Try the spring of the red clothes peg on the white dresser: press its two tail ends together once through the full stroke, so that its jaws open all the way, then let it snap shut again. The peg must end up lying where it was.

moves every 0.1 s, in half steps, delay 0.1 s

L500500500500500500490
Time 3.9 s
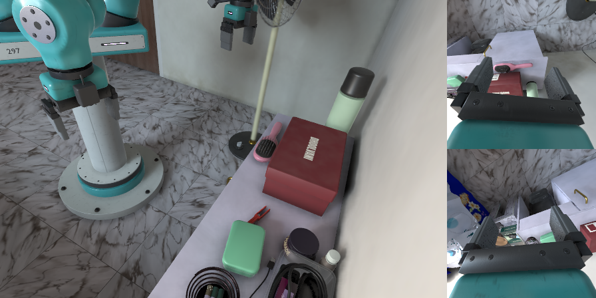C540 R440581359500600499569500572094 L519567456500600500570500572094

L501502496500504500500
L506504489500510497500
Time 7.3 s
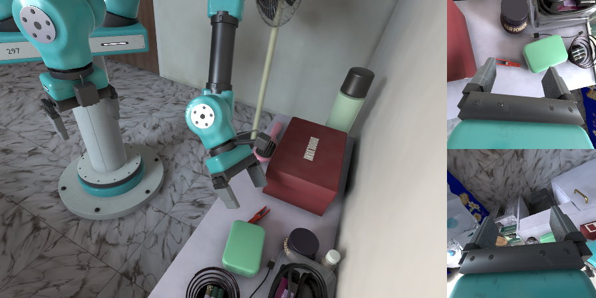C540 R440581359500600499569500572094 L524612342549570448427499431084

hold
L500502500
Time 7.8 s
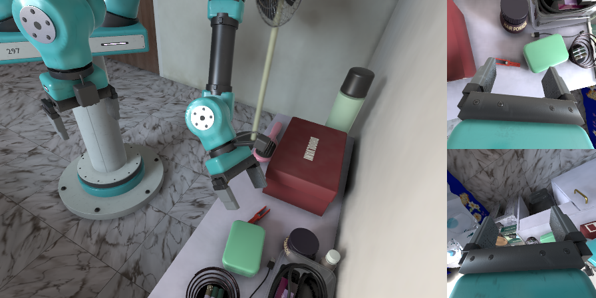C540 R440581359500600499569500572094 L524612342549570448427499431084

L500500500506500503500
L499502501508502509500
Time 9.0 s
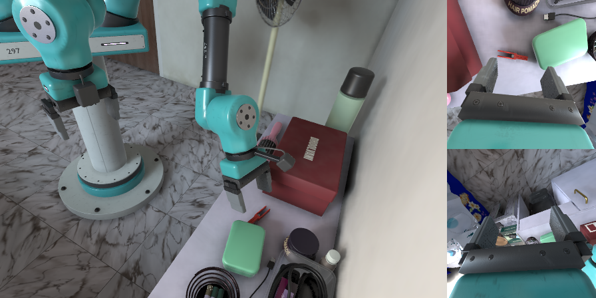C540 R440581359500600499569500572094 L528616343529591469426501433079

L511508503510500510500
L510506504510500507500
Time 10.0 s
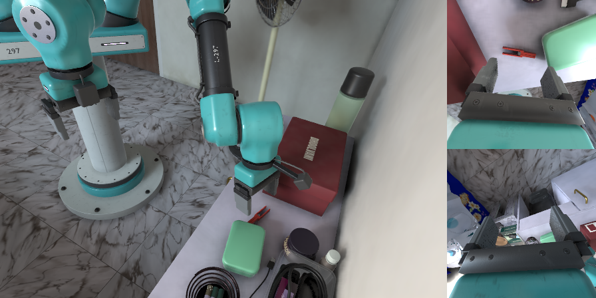C540 R440581359500600499569500572094 L530619345512598487425500434079

L500500500500500500500
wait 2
L504508501
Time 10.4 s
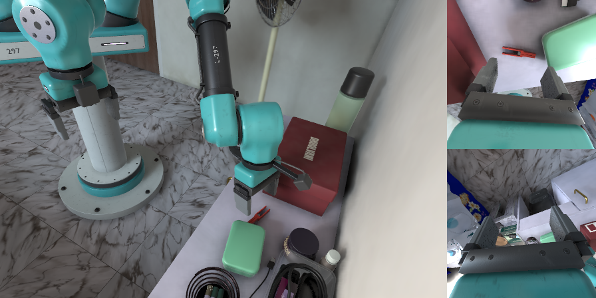C540 R440581359500600499569500572094 L530619345512598487425500434079

L506518503
L507528504
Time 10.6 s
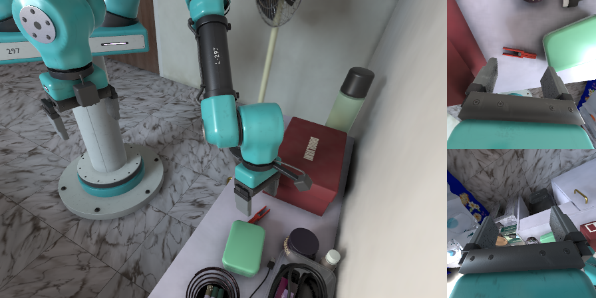C540 R440581359500600499569500572094 L531621345512598487425500434079

L507532501
L504534501499500501500
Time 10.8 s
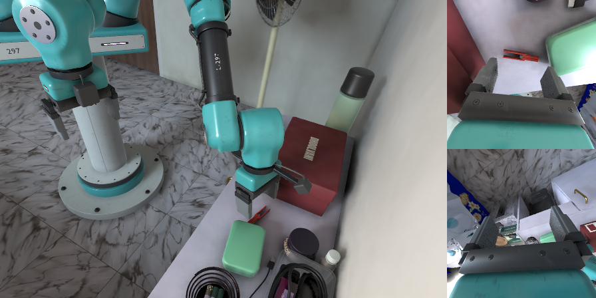C540 R440581359500600499569500572094 L532624345512599487425500434079

L503528500
L501522501
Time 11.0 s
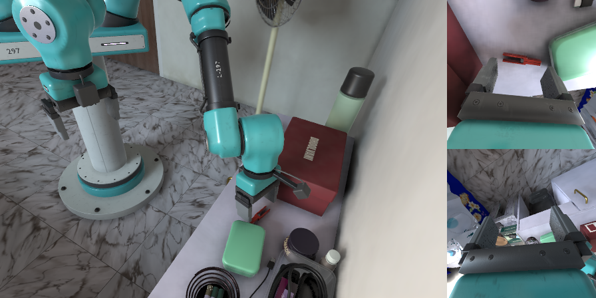C540 R440581359500600499569500572094 L532628345511598487425500434079

L500514500
hold
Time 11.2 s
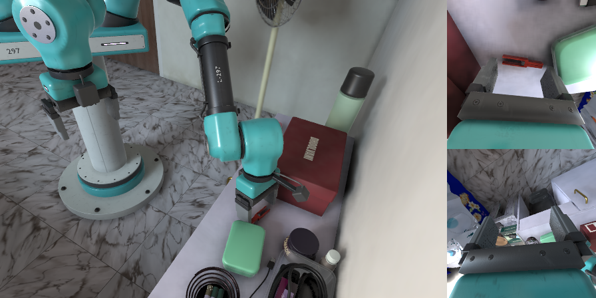C540 R440581359500600499569500572094 L532629345511598487425500434079

hold
hold
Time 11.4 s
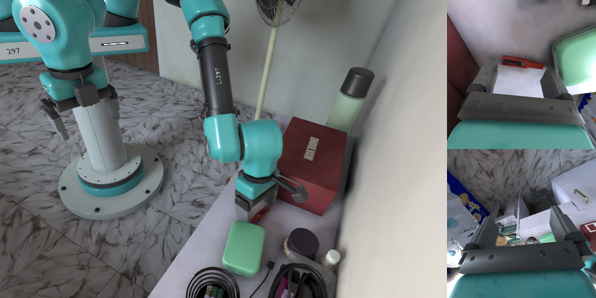C540 R440581359500600499569500572094 L532629345511598487425500434079

L501502499
L503506497501498499500
L503510497
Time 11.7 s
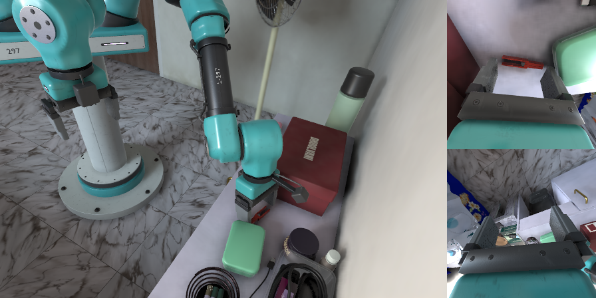C540 R440581359500600499569500572094 L532630345511598487425500433079

L500500500500500500500
hold
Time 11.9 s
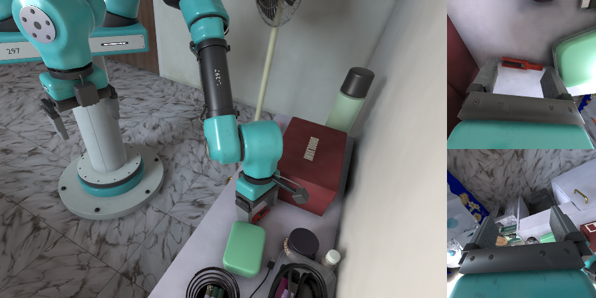C540 R440581359500600499569500572094 L532630345512598486426499433079

hold
hold
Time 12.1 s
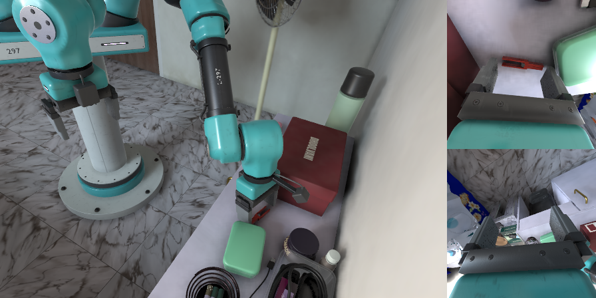C540 R440581359500600499569500572094 L532630345511598487426500433079

hold
hold
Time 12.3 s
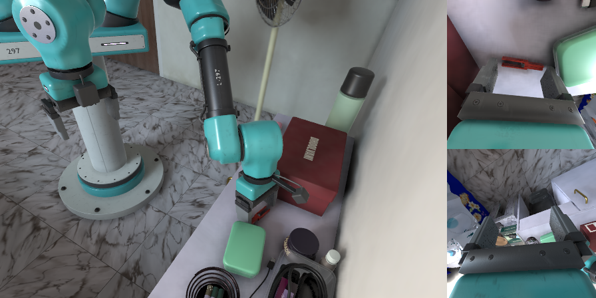C540 R440581359500600499569500572094 L532630345512598487426500433079

L501500499501498499500
L501498499
hold
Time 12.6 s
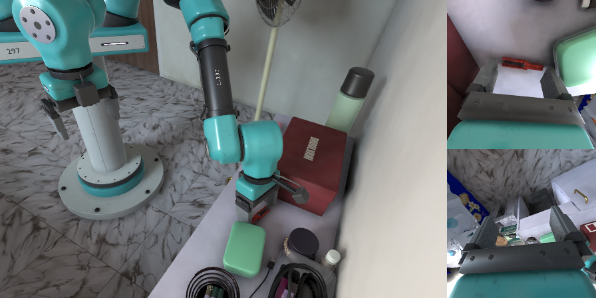C540 R440581359500600499569500572094 L532630345512598488426501433079

hold
hold
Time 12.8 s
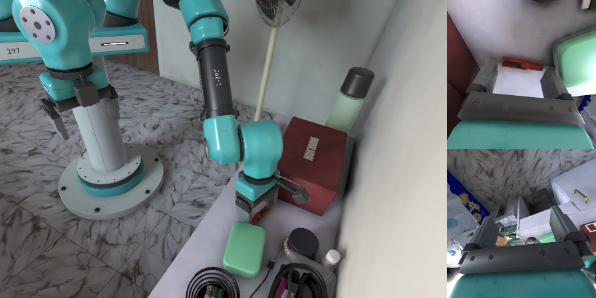C540 R440581359500600499569500572094 L532629345512598488426501433079

L500504500
L500508500
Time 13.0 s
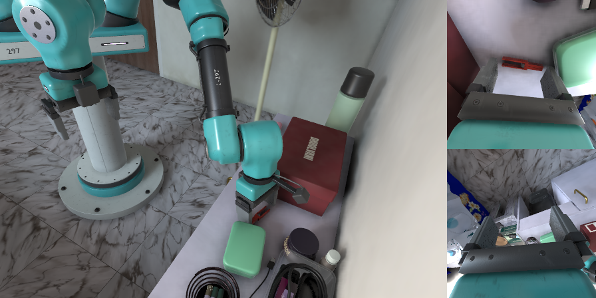C540 R440581359500600499569500572094 L532630345512598487426501433079

L500510500
L500510500
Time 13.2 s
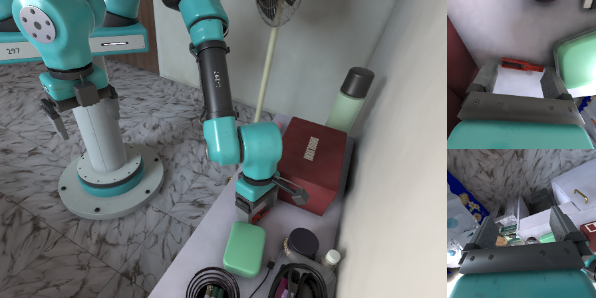C540 R440581359500600499569500572094 L533631345512598487426501433079

L500510500
L500510500
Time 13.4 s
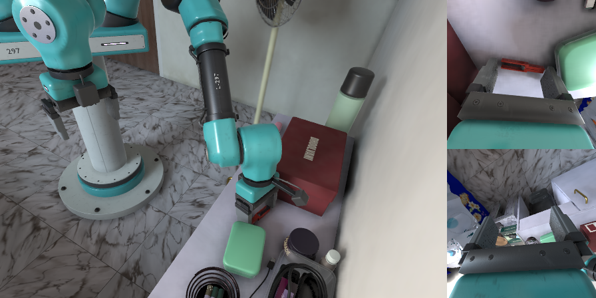C540 R440581359500600499569500572094 L533632345512598488426501433079

L500510500
L500514500
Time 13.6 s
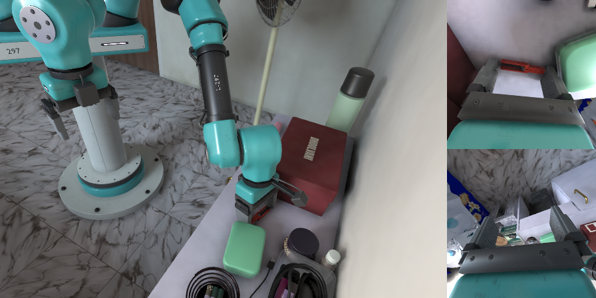C540 R440581359500600499569500572094 L532632345512598487426500433079

L500500500
hold
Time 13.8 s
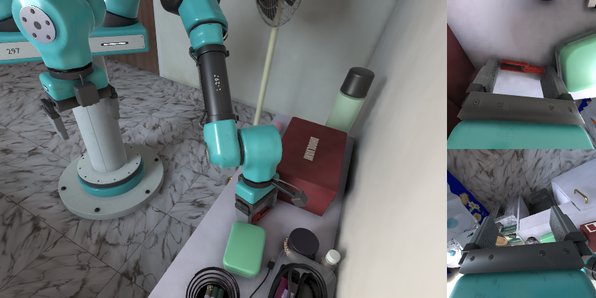C540 R440581359500600499569500572094 L532632345512599488426500433079

hold
hold
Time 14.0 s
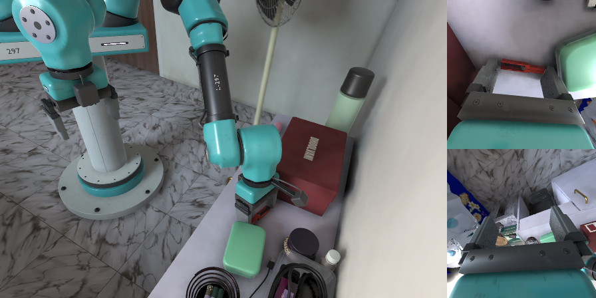C540 R440581359500600499569500572094 L532632345512598488426501433079

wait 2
L503500500504500504500
L501502499508500509500
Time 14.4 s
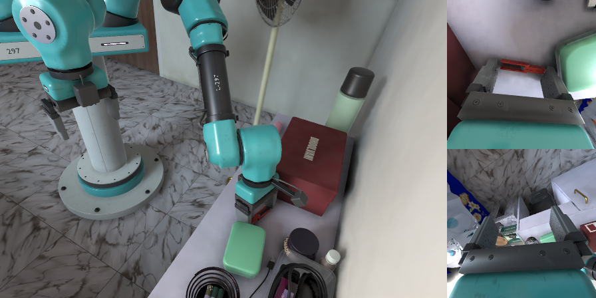C540 R440581359500600499569500572094 L532632345512599488426501433079

L499502499510500510500
L497500500507502507500
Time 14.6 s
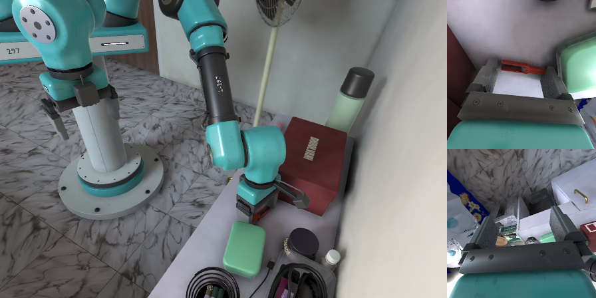C540 R440581359500600499569500572094 L533632345508599491426500433079

L500500500504502504500
hold
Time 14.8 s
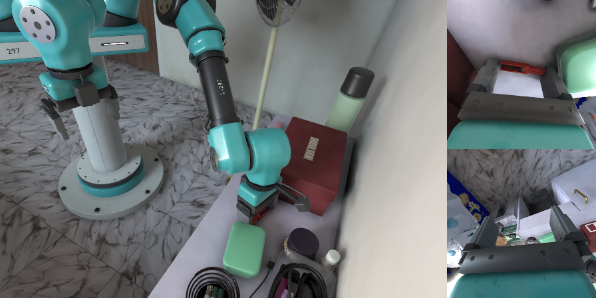C540 R440581359500600499569500572094 L532632345506600494425500433079

hold
hold
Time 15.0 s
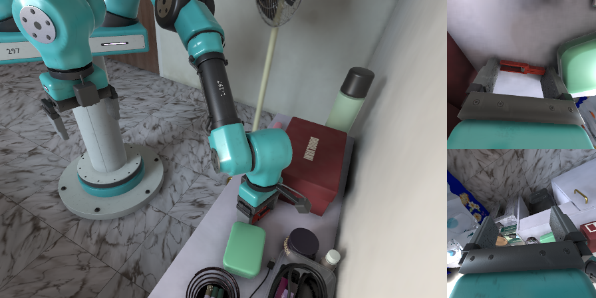C540 R440581359500600499569500572094 L532632345505600494425500433079

L500500500500500500497
L500500500500500500496
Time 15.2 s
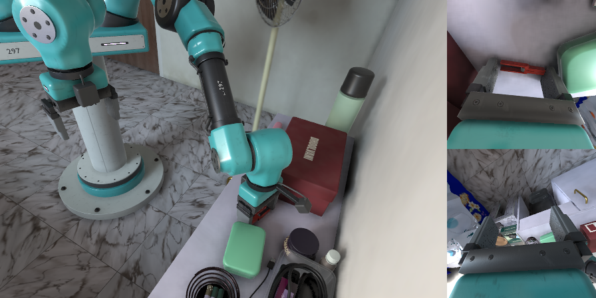C540 R440581359500600499569500572094 L532632345505600494425500433079

hold
L500500500500500500497
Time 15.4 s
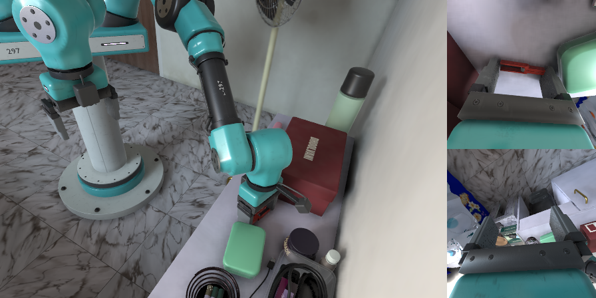C540 R440581359500600499569500572094 L532632345505600494425500433075

hold
L500500500500500500497
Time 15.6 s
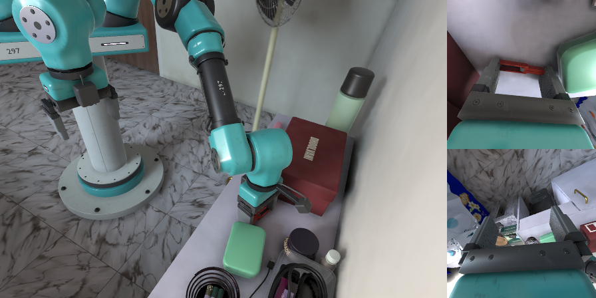C540 R440581359500600499569500572094 L533632345505600494425500433072

hold
hold
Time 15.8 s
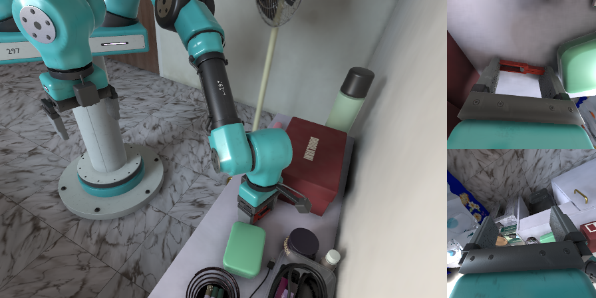C540 R440581359500600499569500572094 L533632345505600494425500433072

L500500500500500500496
L500500500500500500509
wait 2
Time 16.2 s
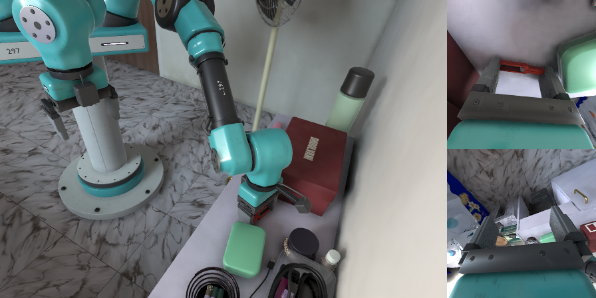C540 R440581359500600499569500572094 L532632345505600494425500433072

hold
hold
R493506501504500501460 L497494503
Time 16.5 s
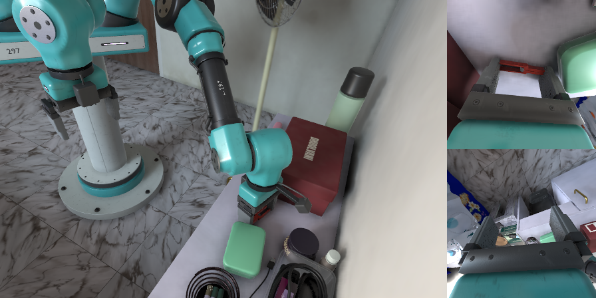C540 R440581359500600499569500572094 L533632345505600494425500433072

R484516504510500504460 L494486506
R473532512520498509460 L490472510
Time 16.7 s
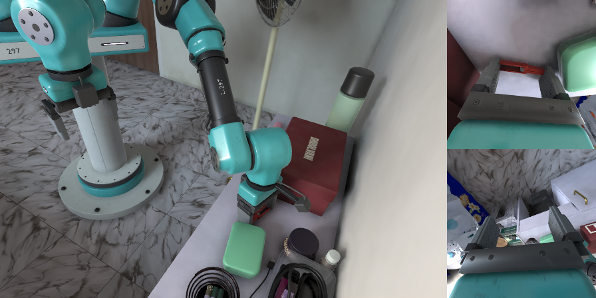C540 R438583359499600503569499572081 L532631345505600494425500433072

R463544525532496510460 L483464517
R463550542547494505468 L480452520500498503500
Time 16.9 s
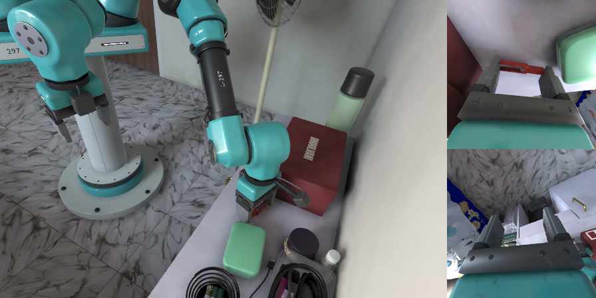C540 R434588362495599515568493573063 L530627347505600494425500433072

R473548555557492498500 L474446520503496506500
R489542566564492485500 L462436515506492509500
